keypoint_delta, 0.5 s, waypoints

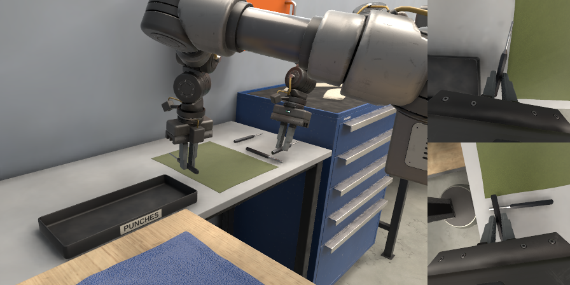R 224 371 1029, -23 94 -25, -73 1 68, 13. L -58 360 849, -6 99 9, 82 0 57, 13. Base. Camera 1267, 1 33 94, 100 -3 0

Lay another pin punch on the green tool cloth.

R391498425488500512508500495 L486499489509499482524499524 B500500500
